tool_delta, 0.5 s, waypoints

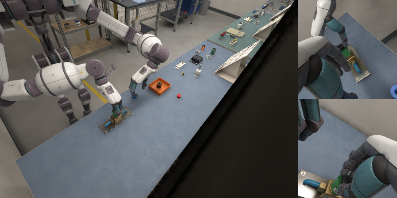R -130 679 510, -1 100 0, 65 1 -76, 19, tips 25 38 153, 34 75 154, 9 80 155. L -1 639 632, 0 100 -1, 73 0 68, 52, tips 21 -22 153, 30 -94 155, 6 -94 155. Camera 804, 7 75 66, 100 -9 0

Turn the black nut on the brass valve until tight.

R494501500500500438517t496492500i499512500m500505500 L498499500500500500499t500499500i500500500m500500500
